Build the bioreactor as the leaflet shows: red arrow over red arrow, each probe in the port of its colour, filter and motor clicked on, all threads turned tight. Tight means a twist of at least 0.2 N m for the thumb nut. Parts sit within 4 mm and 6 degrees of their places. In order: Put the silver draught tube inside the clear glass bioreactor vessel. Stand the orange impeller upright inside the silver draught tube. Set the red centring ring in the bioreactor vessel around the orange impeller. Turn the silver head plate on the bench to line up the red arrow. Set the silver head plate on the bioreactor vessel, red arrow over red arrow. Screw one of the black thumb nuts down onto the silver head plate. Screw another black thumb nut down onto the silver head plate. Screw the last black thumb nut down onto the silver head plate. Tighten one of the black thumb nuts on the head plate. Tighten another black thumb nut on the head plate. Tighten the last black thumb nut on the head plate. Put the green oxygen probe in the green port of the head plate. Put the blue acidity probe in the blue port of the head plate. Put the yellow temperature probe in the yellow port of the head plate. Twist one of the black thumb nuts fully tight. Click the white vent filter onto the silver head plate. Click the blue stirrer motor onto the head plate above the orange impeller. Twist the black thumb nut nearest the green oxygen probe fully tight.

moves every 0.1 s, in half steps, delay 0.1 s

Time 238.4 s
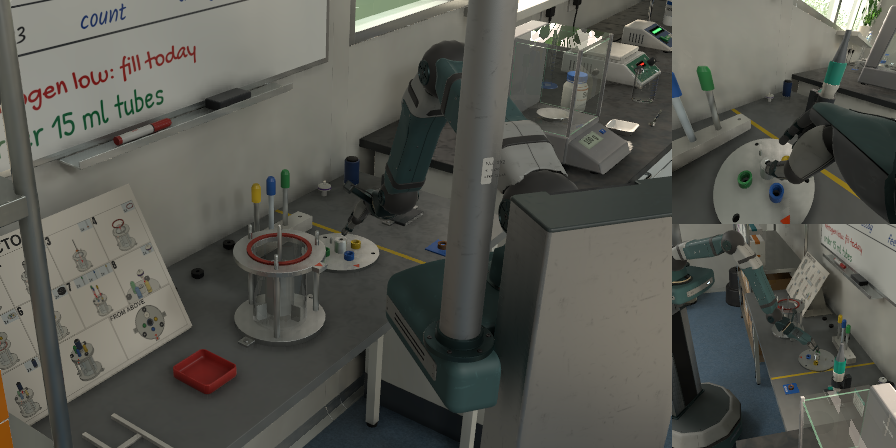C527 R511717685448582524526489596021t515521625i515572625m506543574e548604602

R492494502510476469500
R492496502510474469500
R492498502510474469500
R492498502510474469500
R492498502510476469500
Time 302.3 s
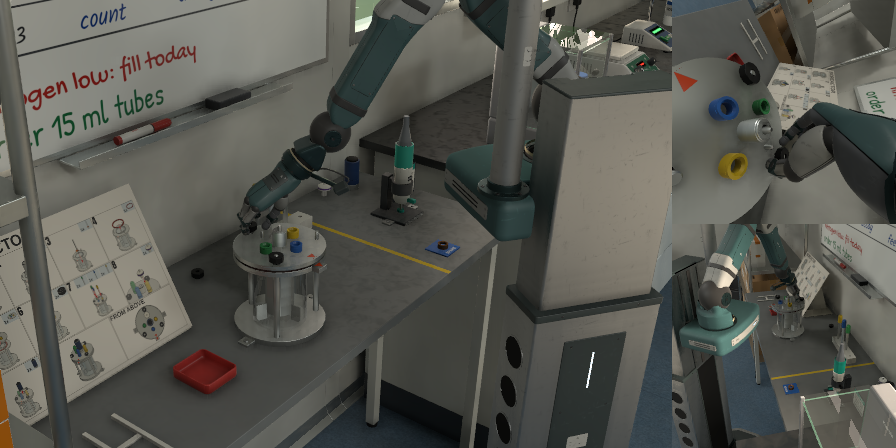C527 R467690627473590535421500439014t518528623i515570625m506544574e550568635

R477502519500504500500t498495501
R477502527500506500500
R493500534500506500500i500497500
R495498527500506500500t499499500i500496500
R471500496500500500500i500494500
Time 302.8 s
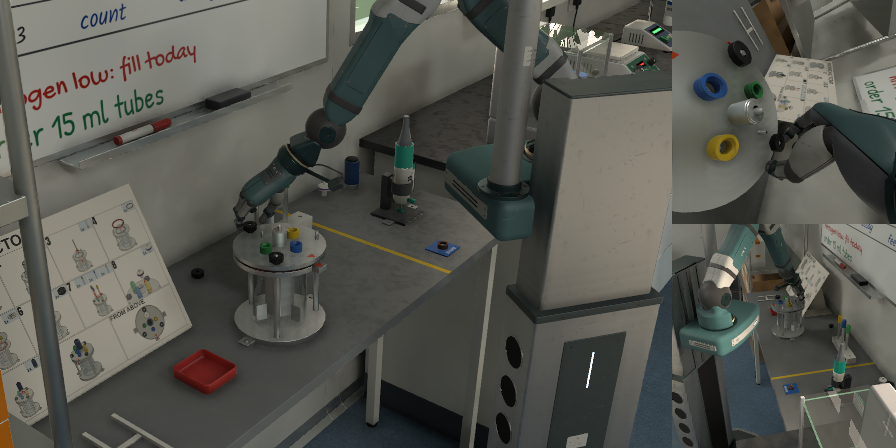C527 R463690632474590536419500442020t516524624i515574626m506544574e549569637

R453500467500494500500i500494499
R473500465i500498500
R506500478500496500500i500501500
R523498483500496500500
R522498475500496500500t504503500
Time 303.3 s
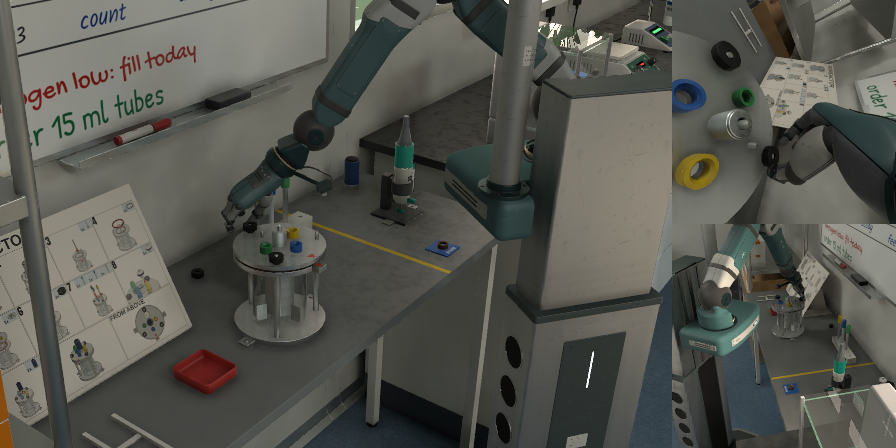C527 R459690627473590535421500439021t511521624i515569625m506544574e547571636

R510498469500494500500t506506500
R507498474t507509500
R529500504500500500500t506513499
R545500534500506500500t503513499
R527500535500506500500t500507499
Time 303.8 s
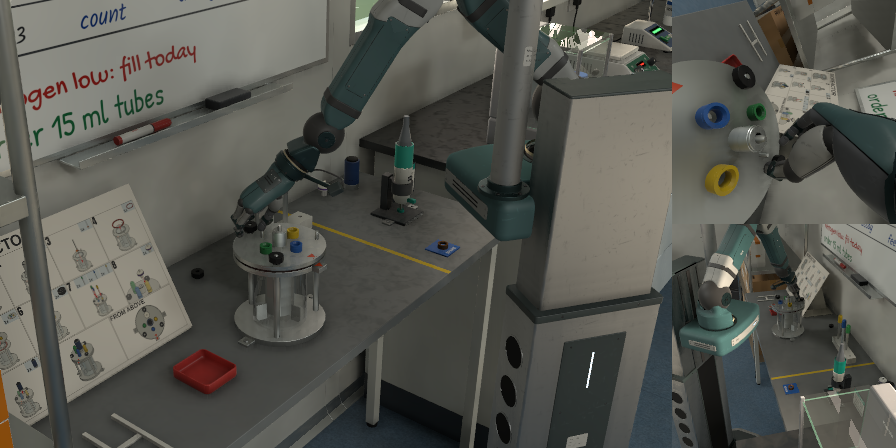C527 R463690623473590534422500437020t517522625i515569626m506544574e549570634

R496498523500506500500t498499500
R478502521t497496500
R479502529500506500500
R493500534500506500500i499497499
R495500527500506500500i499495499
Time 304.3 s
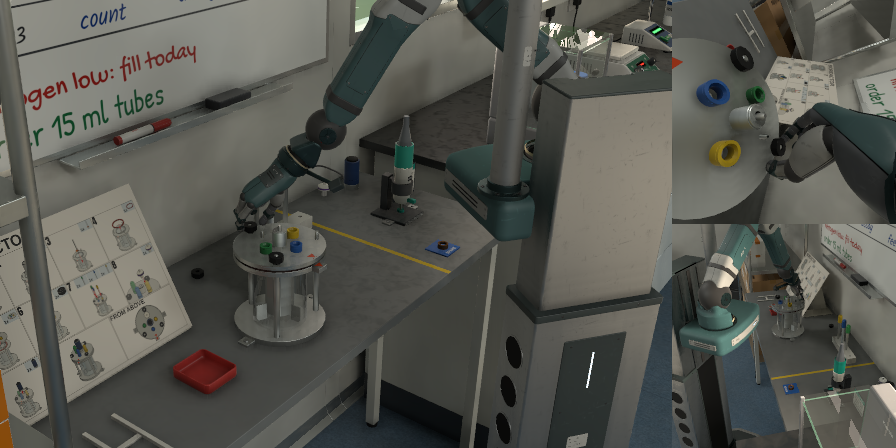C527 R463690630474590535419500441019t515524624i515573626m506544574e550569637

R471500496500500500500
R451500467500494500500i500494499
R473500465i500498500
R506500478500496500500i500501500
R525498481500496500500
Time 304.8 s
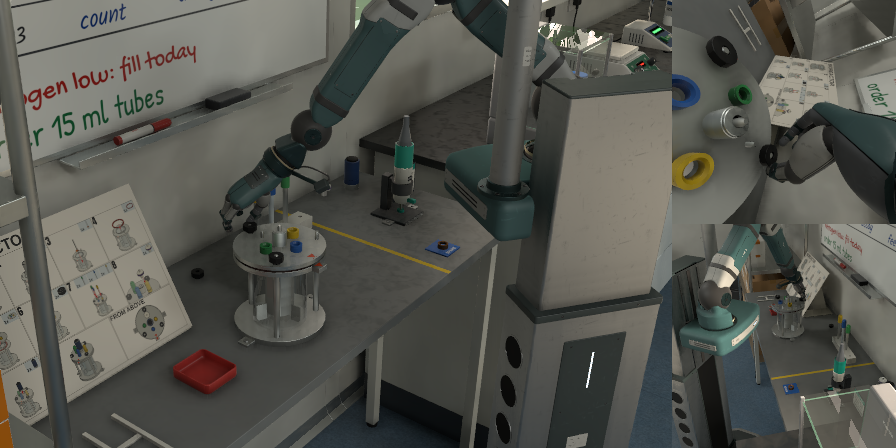C527 R457690628474590535420500440020t512521624i515569625m506544574e547572636

R522498475500496500500t504503500
R510498469500494500500t505505500
R500498469500494502500t506509499
R496500478t506512499
Rt504515498
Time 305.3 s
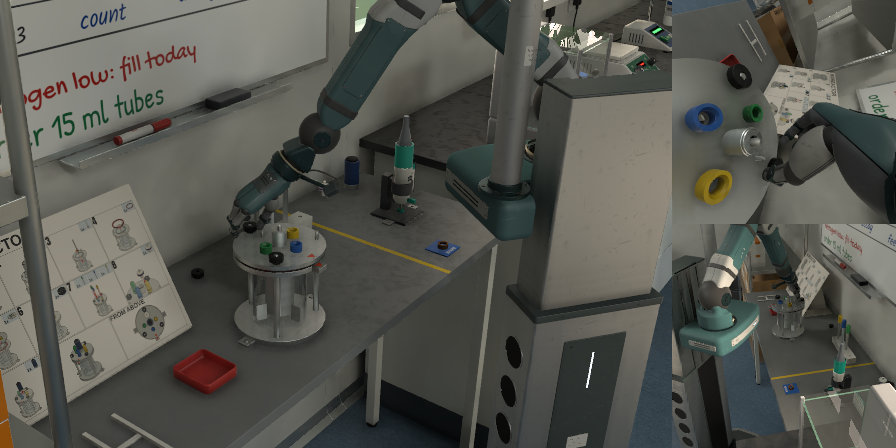C527 R461690622472590534423500436026t516515625i515570625m506544574e548571634

Rt501514498
Rt499513498
Rt497511498
Rt495510498
Rt494509498
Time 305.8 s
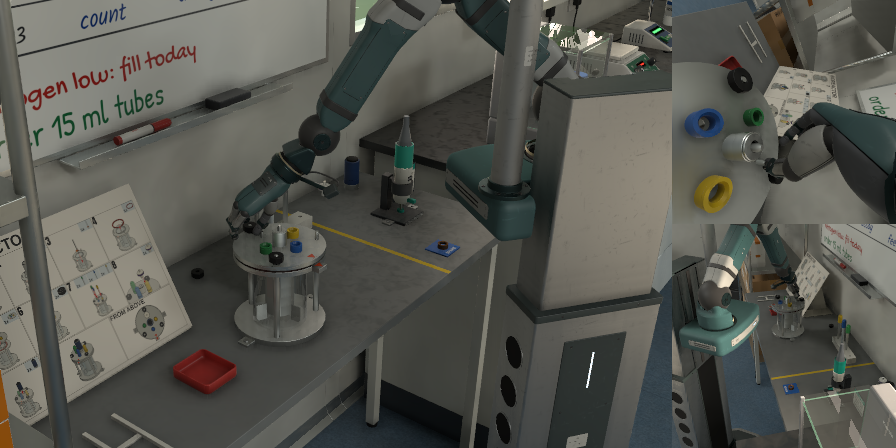C527 R461690621472590534423500436017t521525624i515570625m506544574e548571633

Rt493507498
R501496506t492504499
R527496525500504500500t491502499
R547496544500506500500t490500499
R533496540500506500500t490495500
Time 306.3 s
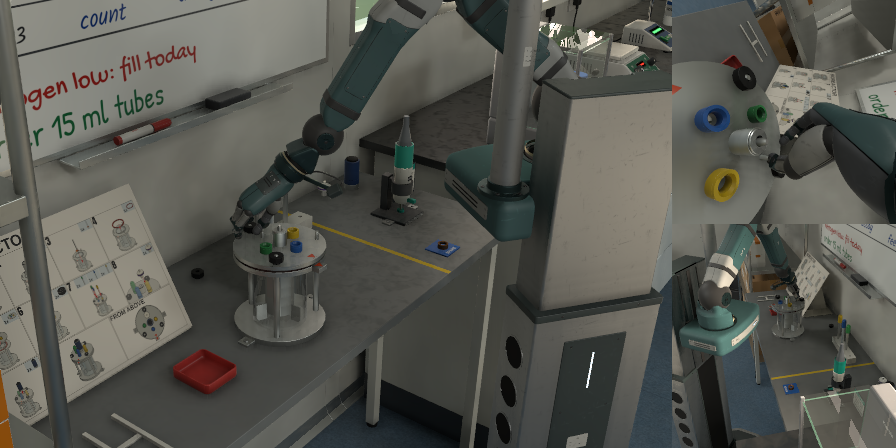C527 R464690624473590534422500438009t517533623i515570625m506544574e549570634

R499498525500504500500t498493501
R478502521500504500500t503493502
R477502529500506500500i500496500
R491500535500506500500t503497501i500496500
R496500529500506500500i500495500
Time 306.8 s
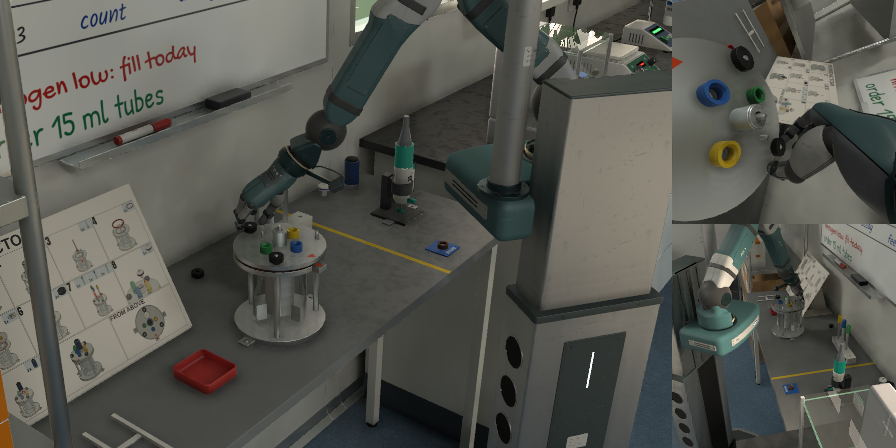C527 R463690630474590535419500441019t514524624i515573626m506544574e549569637

R475500499500500500500i500493499
R453500469500494500500
R469500465i500498500
R504500479500496500500i500501500
R523498481500496500500t502503500i500502500
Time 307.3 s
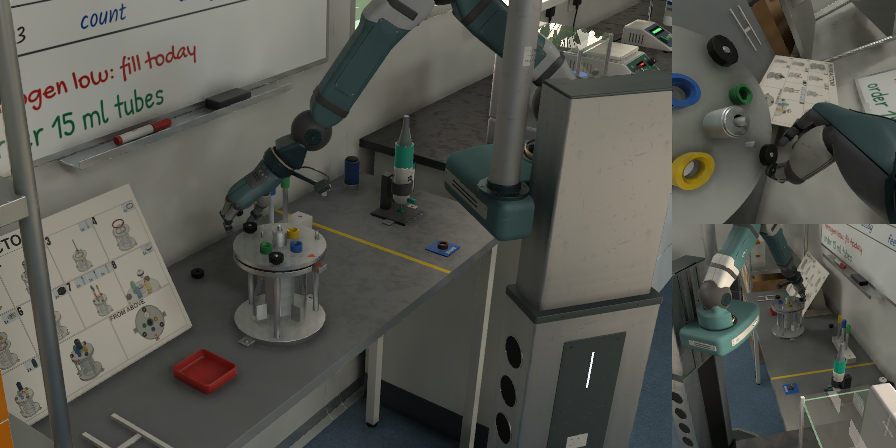C527 R457690628474590535420500440020t513520625i515568625m506544574e547572636

R522498475500496500500t504504500
R510500469500494500500t505506499
R507500472t506509499
R527500501500500502500t506513498
R547498531500506502500t504514498
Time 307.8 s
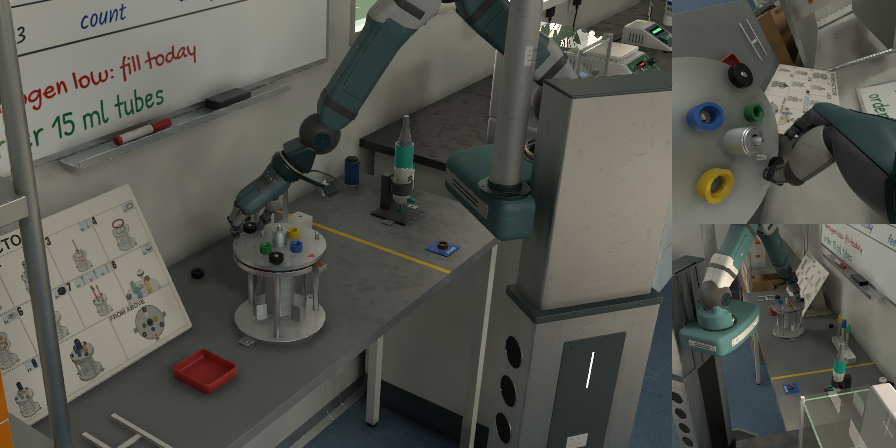C527 R461690623473590534422500437024t516518625i515569625m506544574e548571634

R532498537500506500500t501508499
R499498525500506500500t498499500
R478502521t497496501
R477502527500506500500
R491500535500506500500t499497501i499497500
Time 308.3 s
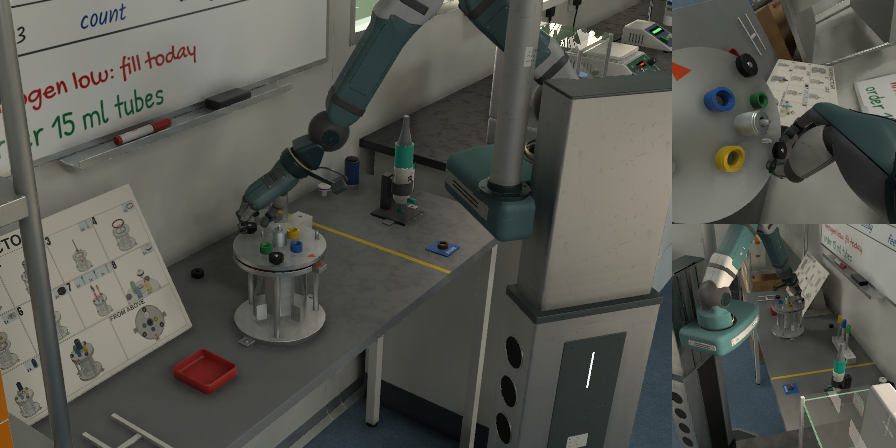C527 R464690629473590535420500440017t516526624i516573625m506544574e550569636

R496500531500506500500i499495500
R473500499500500500500
R453500467500494500500i500493499
R470500463i500498500
R504500477500496500500i500501500
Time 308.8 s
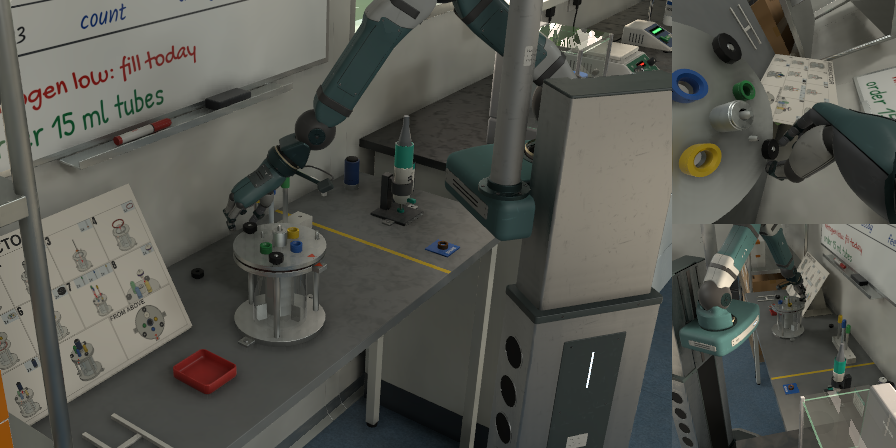C527 R457690629474590535420500440018t515522625i515568625m506544574e547571637

R523498481500496500500
R522500477500496500500t504505499
R511500471500496500500
R505498473500496500500t505509499
R526498499500500500500t505512499
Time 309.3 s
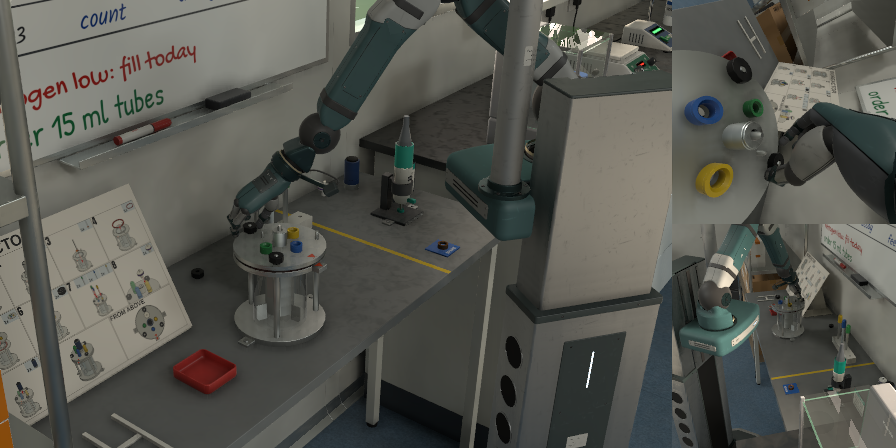C527 R461690624473590534422500437027t513515625i515570626m506544574e548571634

R547500531500506500500t504514498
R532500537t501508499
R499498525500504500500t499499500
R478500521500504500500t498496501
R477500527500506500500i500497499
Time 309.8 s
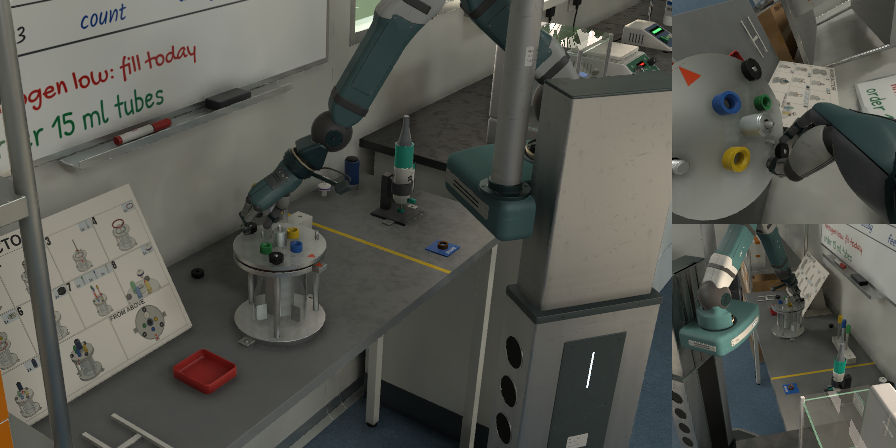C527 R466690627474590535421500439016t517527624i515572626m506544574e550568636

R491500535500506500500i500496499
R499500535500506500500i500495499
R496500529500506500500i500493499
R490500520i500492499
Ri500497500
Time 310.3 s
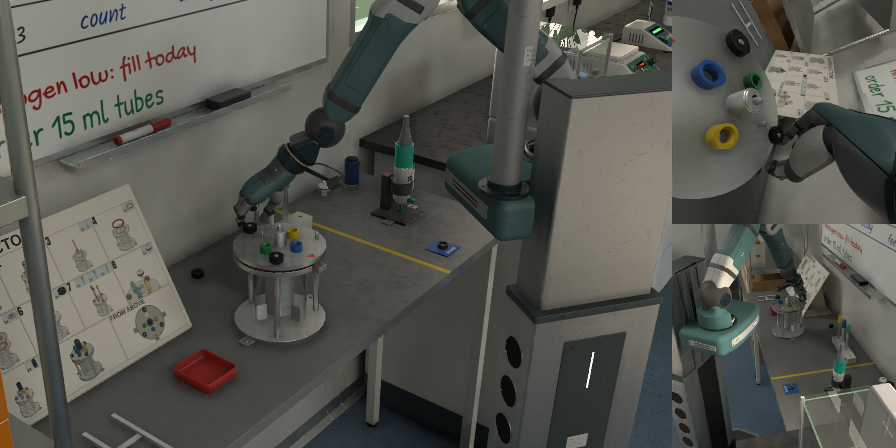C527 R463690635475590536418500443017t516524625i515569625m506544574e549569638

Ri500501500
hold
hold
R498478500t500496500i500505500
R496460503498504500500
R489468508490514500500
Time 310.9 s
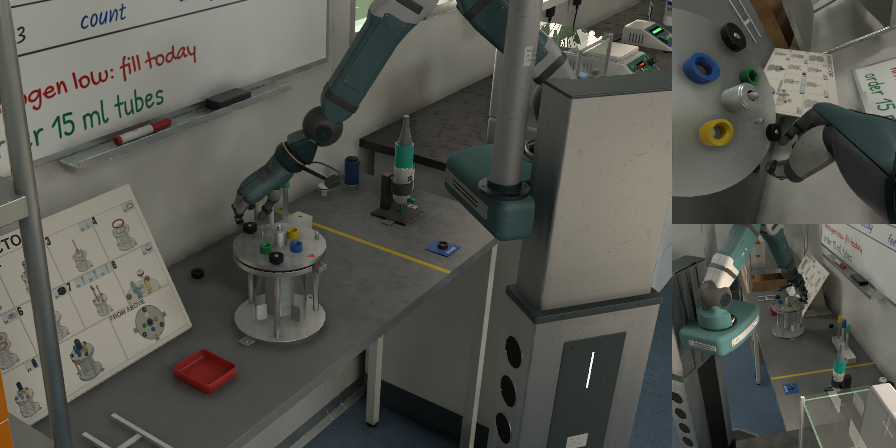C527 R462689635476590536417501444018t515524625i515570625m506544574e549569639

R481494516482522500500i500501500
R471512520478528500500
R472522522477530498500
R474526524478530500500
R474528524476530501500
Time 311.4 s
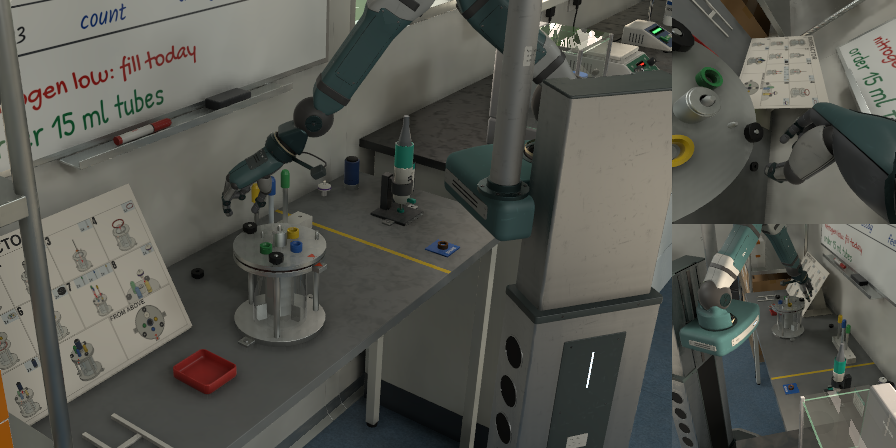C527 R457687638482595527408494461023t515520625i515573625m506544574e548570641

R474528522476530501500
R474530524476530501500
R474532524478530500500
R474534524476530501500
R474534524476530503500
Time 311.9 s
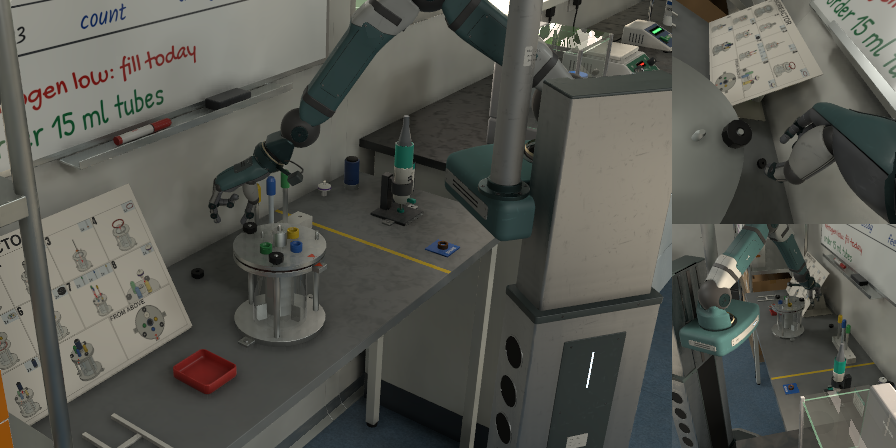C527 R451695644487599510401488489023t515520625i515573625m506544574e541578644

R474534525476530503500
R474534524478528502500
R474536524476528503500
R474538524476530503500
R474538525476530503500
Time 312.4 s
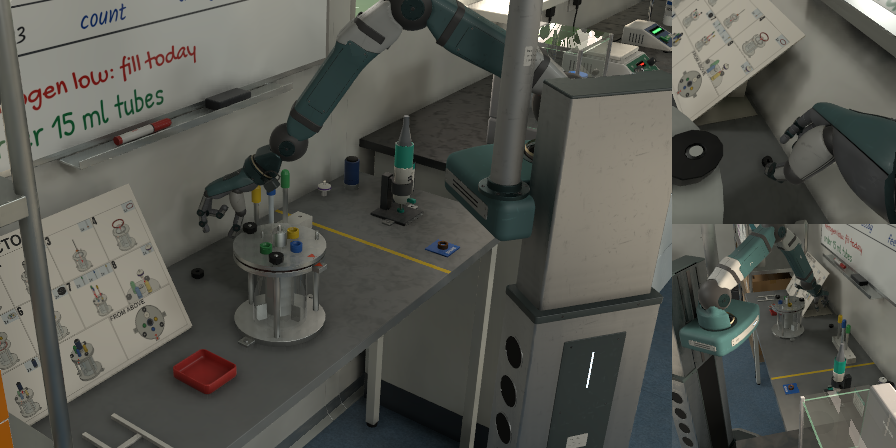C527 R444704649486599493402487517023t515520625i515573625m506544574e535588648

R476538525476528503500
R476540525476528505500
R474542524476528505500
R474544524476528505500
R476546523476528503500
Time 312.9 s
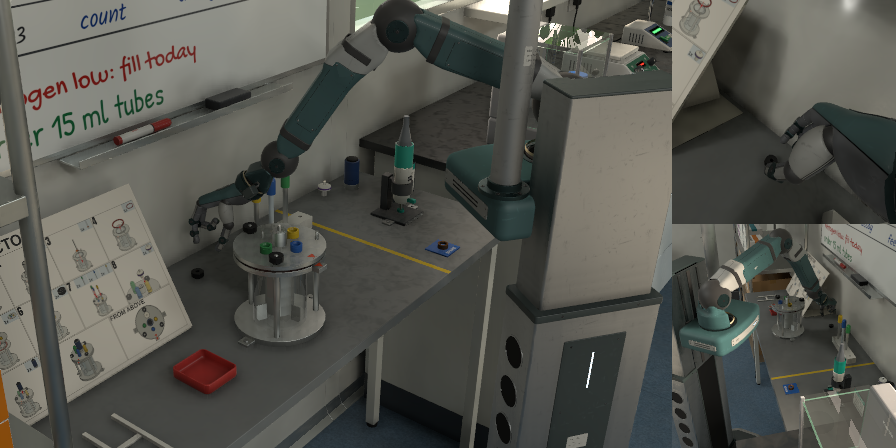C527 R437715654479595476411492544023t515520625i515573625m506544574e529599651

R478548523476528503500
R482546520480522504500
R487542515486516503500
R494524509492508502500
R499508504
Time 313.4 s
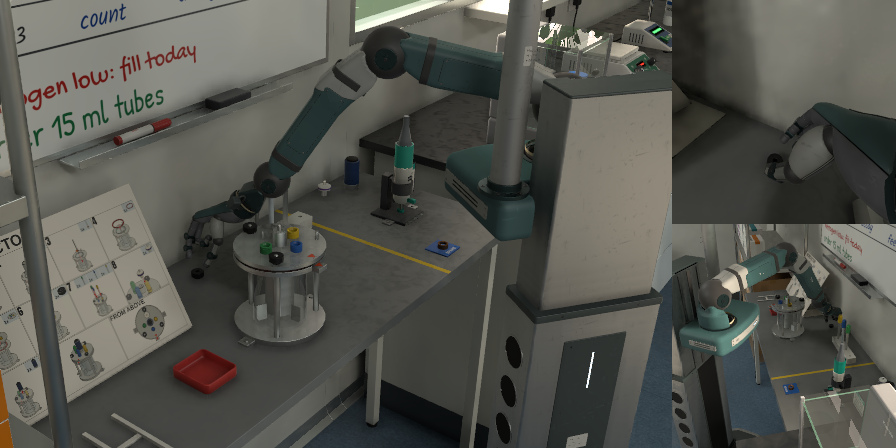C527 R431725658472589465421499562023t515520625i515573625m506544574e526612654

R500498502500500502500
hold
hold
R500512500
R500526500
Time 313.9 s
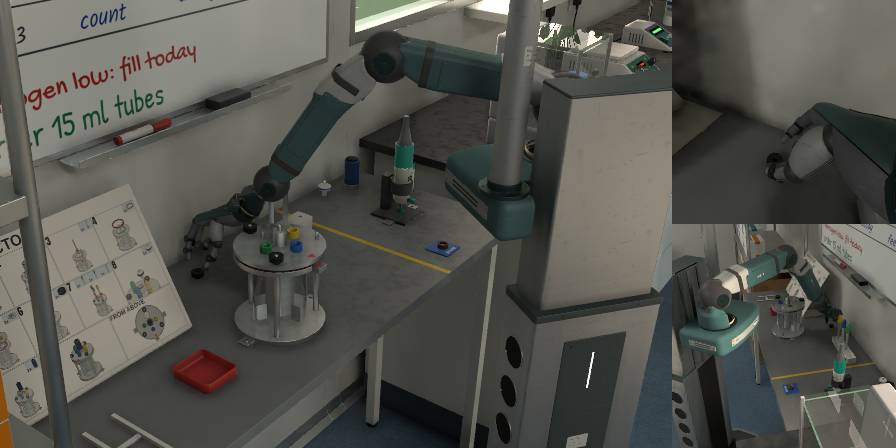C527 R431727659470588464423500564023t515520625i515573625m506544574e526614654

R502534500
R502530500
R500518500
R500506500
hold
